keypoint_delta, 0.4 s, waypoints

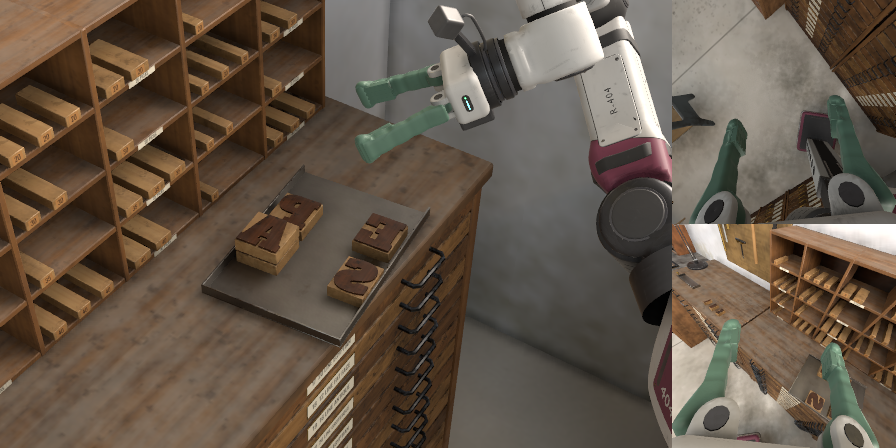R 39 679 896, -91 42 -4, 2 14 99, 100. L 279 787 342, -37 90 -23, -54 -1 84, 100. Camera 1107, 0 68 73, 100 -1 0

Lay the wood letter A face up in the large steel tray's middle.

R399571541493511520522523516 L500500500500500500500500501
